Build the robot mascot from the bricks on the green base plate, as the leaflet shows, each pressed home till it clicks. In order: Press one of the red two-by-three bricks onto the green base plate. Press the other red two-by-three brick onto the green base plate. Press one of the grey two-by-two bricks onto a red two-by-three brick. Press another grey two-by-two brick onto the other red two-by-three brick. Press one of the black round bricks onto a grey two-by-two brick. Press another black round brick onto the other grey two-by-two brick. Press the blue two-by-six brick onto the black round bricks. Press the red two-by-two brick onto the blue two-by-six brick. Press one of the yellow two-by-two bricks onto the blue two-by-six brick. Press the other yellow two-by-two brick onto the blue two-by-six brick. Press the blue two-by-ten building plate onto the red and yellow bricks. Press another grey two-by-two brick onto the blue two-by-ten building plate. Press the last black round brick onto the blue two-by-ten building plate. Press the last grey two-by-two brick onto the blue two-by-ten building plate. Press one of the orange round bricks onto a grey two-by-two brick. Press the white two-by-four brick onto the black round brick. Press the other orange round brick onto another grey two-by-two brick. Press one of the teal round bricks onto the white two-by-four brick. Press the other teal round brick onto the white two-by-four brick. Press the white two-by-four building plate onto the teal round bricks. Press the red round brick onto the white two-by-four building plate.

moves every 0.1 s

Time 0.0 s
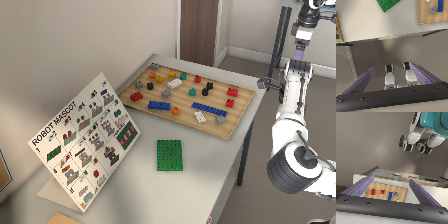C538 R616677536500600500458500409128e691607540 L580690445500600500542500591128e560634374

hold
R500497500 L500497500
R500490500e500491500 L500490500e500491500
R500483500e500482500 L500483500e500482500
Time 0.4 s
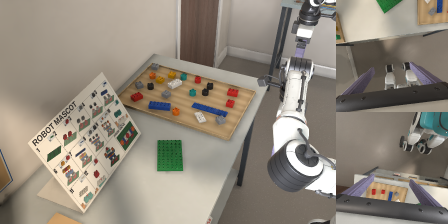C538 R615674536500600500458500409128e691606539 L580687445500600500542500591128e560632374

R500481500e500479500 L500481500e500479500
R500484500e500482501 L500484500e500483500
R500490500e500489501 L500490500e500490500
hold
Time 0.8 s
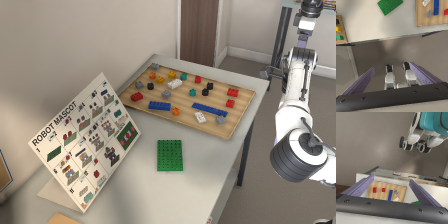C538 R616668536500600500458500409128e691598540 L580681445500600500542500591128e559625374

hold
hold
hold
B500500499
B500500494
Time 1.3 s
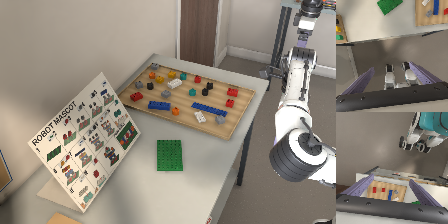C538 R616668536500600500458500409128e691598540 L580681446500600500542500591128e559625374

B500500485
B500500474
R501500501 L500500501 B500500464
B500500455
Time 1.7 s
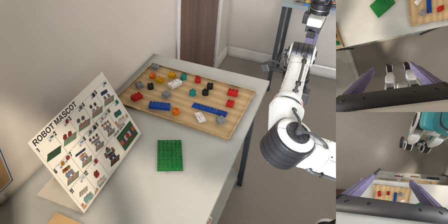C538 R624668539500600500452500412128e700598538 L582681452500600500548500588128e556625382

B500500446
R501500500 B500500439
L501500501 B500500434
B500500429
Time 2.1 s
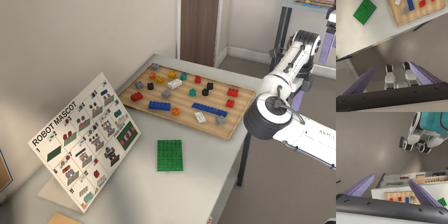C538 R651668546500600500434500425128e721599530 L591681470500600500566500575128e551625404

B500500425
B500500423
R501500500 B500500422
B500500423
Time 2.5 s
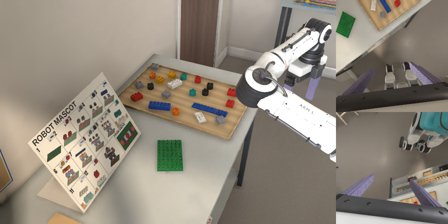C538 R681668547500600500418500442128e745599515 L605681488500600500582500558128e551625432

B500500425
B500500428
B500500433
R499500500 B500500439
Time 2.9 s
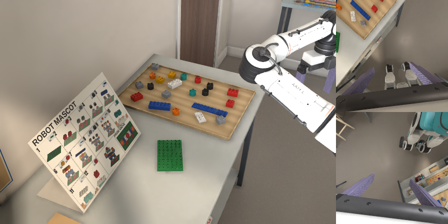C538 R708668542500600500408500461128e765599496 L621681500500600500592500539128e556625459

B500500447
L499500500 B500500455
B500500464
B500500473
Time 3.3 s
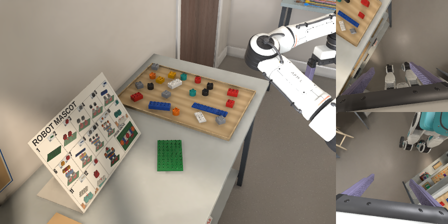C538 R722668536500600500404500473128e774599482 L630681505500600500596500527128e563625474

R499500500 B500500483
R498500501 L499500499
B506500499
B515500500
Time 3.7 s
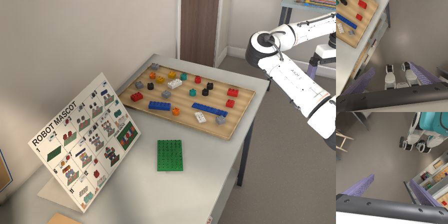C538 R725668536500600500403500476128e775598480 L632681507500600500597500524128e564625478

B526500500
B537500500
B546500500
B553500500
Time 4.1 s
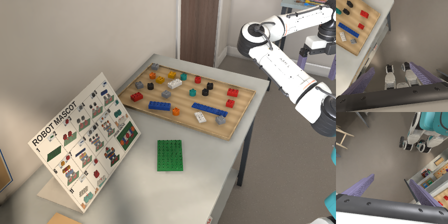C538 R721668553500600500403500476128e772598494 L628681525500600500597500524128e560625493

B558500500
B562500500
B565500500
R500500500 B566500499
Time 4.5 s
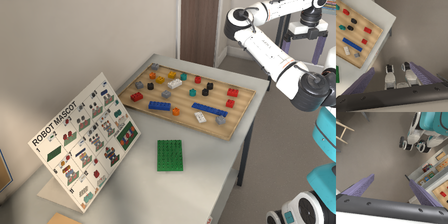C538 R714668581500600500403500476128e765598521 L621681552500600500597500524128e553625520

B564500499
B560500500
B555500500
B549500500
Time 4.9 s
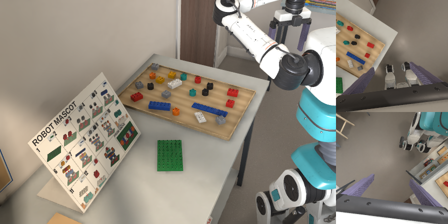C538 R708668603500600500403500476128e758598547 L616681575500600500597500524128e547625546

B541500500
B531500500
B521500500
B510500500
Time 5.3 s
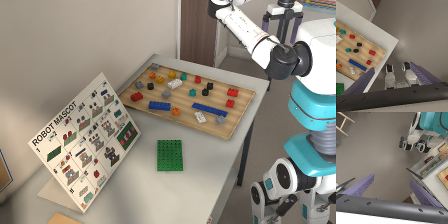C538 R705668618500600500403500476128e755598561 L612681590500600500597500524128e543625560

B502500502
B499500506
B500500512
B501500518
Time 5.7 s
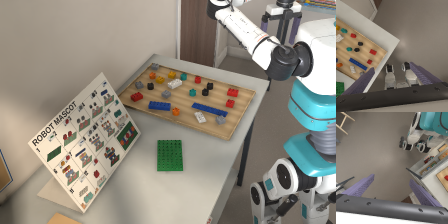C538 R702668619500600500404500473128e754598564 L610681588500600500596500527128e542625559

B501500525
L499500500 B500500531
B500500536
R499500500 B500500541
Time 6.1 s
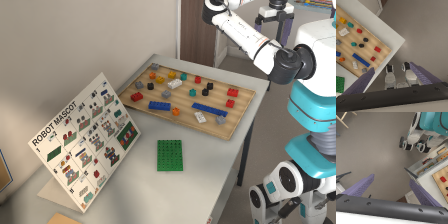C538 R690668624500600500407500464128e748598573 L601681584500600500593500536128e538625549

B501500547
B500500552
B500500557
L500500499 B500500561
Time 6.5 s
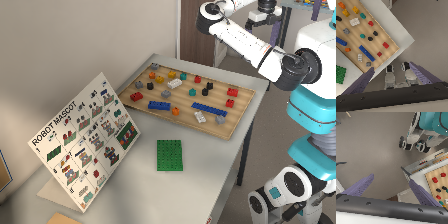C538 R672668629500600500413500451128e735598588 L590681577500600500587500549128e532625531

B500500565
R499500501 B500500568
B500500572
B500500575
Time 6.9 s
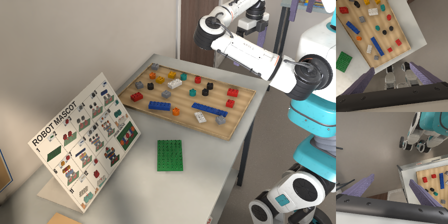C538 R641668631500600500427500431128e715598604 L575681561500600500573500569128e529625505

B500500578
B500500579
B500500581
B500500582
